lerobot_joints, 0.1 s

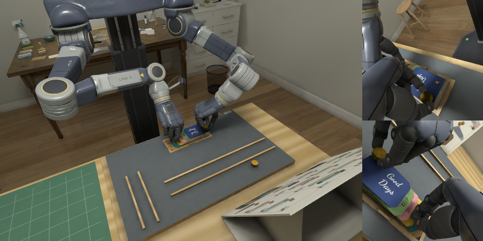R joints 14 77 -103 110 37 -89 91, 410 3 45, 0 -10 -99, 99 14 -1, 0, tips 15 41 124, 23 48 125, 6 49 125, -10 43 58, -22 40 53. L joints 38 62 -72 80 96 -98 -83, 433 123 64, 0 0 -100, 56 83 0, 7, tips 16 -31 125, 15 -61 125, 6 -45 63, -10 -43 56, -22 -42 51. Torso joints 529. Base. Camera 955 -198 571, -73 31 -61, 44 90 -6
{"right_j1.pos": 13.9, "right_j2.pos": 77.0, "right_j3.pos": -102.7, "right_j4.pos": 109.7, "right_j5.pos": 37.0, "right_j6.pos": -89.0, "right_j7.pos": 91.1, "right_grip.pos": 0, "right_thumb_x.pos": 14.9, "right_thumb_y.pos": 40.6, "right_thumb_z.pos": 124.1, "right_index_x.pos": 23.4, "right_index_y.pos": 47.9, "right_index_z.pos": 124.9, "right_middle_x.pos": 6.3, "right_middle_y.pos": 49.1, "right_middle_z.pos": 124.6, "right_ring_x.pos": -10.2, "right_ring_y.pos": 42.6, "right_ring_z.pos": 57.8, "right_little_x.pos": -21.9, "right_little_y.pos": 40.5, "right_little_z.pos": 52.9, "left_j1.pos": 38.1, "left_j2.pos": 62.1, "left_j3.pos": -71.7, "left_j4.pos": 80.1, "left_j5.pos": 96.2, "left_j6.pos": -98.5, "left_j7.pos": -83.0, "left_grip.pos": 7, "left_thumb_x.pos": 15.8, "left_thumb_y.pos": -31.0, "left_thumb_z.pos": 124.6, "left_index_x.pos": 15.4, "left_index_y.pos": -61.2, "left_index_z.pos": 125.4, "left_middle_x.pos": 6.4, "left_middle_y.pos": -45.2, "left_middle_z.pos": 62.6, "left_ring_x.pos": -9.9, "left_ring_y.pos": -43.1, "left_ring_z.pos": 55.7, "left_little_x.pos": -21.9, "left_little_y.pos": -41.9, "left_little_z.pos": 50.7, "t1.pos": 529.5, "forward.pos": 0.0, "left.pos": 0.0, "turn_left.pos": 0.0}

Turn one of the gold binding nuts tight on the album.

{"right_j1.pos": 13.8, "right_j2.pos": 76.6, "right_j3.pos": -103.5, "right_j4.pos": 109.3, "right_j5.pos": 36.7, "right_j6.pos": -88.6, "right_j7.pos": 91.1, "right_grip.pos": 0, "right_thumb_x.pos": 15.9, "right_thumb_y.pos": 47.0, "right_thumb_z.pos": 122.1, "right_index_x.pos": 22.8, "right_index_y.pos": 47.9, "right_index_z.pos": 124.1, "right_middle_x.pos": 6.0, "right_middle_y.pos": 47.1, "right_middle_z.pos": 123.6, "right_ring_x.pos": -10.3, "right_ring_y.pos": 42.7, "right_ring_z.pos": 57.5, "right_little_x.pos": -21.6, "right_little_y.pos": 40.5, "right_little_z.pos": 53.0, "left_j1.pos": 37.9, "left_j2.pos": 62.2, "left_j3.pos": -71.7, "left_j4.pos": 79.9, "left_j5.pos": 96.2, "left_j6.pos": -98.5, "left_j7.pos": -83.1, "left_grip.pos": 11, "left_thumb_x.pos": 16.0, "left_thumb_y.pos": -28.5, "left_thumb_z.pos": 124.7, "left_index_x.pos": 15.3, "left_index_y.pos": -64.6, "left_index_z.pos": 125.4, "left_middle_x.pos": 6.4, "left_middle_y.pos": -45.2, "left_middle_z.pos": 62.5, "left_ring_x.pos": -10.0, "left_ring_y.pos": -43.3, "left_ring_z.pos": 55.6, "left_little_x.pos": -21.3, "left_little_y.pos": -41.5, "left_little_z.pos": 51.0, "t1.pos": 529.0, "forward.pos": 0.0, "left.pos": 0.1, "turn_left.pos": 0.0}
